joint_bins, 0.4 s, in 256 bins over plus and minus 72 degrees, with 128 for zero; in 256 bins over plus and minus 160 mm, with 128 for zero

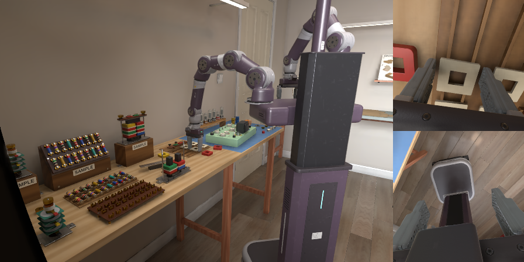R joints -17 2 24 120 0 35 17, 335 -101 303, 0 0 -100, 0 -100 0, 94. L joints 41 60 24 83 0 13 -86, 359 447 23, 0 0 -100, 71 70 0, 64. Torso joints 819. Base. Camera -1019 647 498, 96 -15 -26, -15 -99 0

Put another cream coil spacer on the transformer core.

128 128 128 128 128 128 128 255 128 127 128 129 128 128 128 117 128 128 128 128
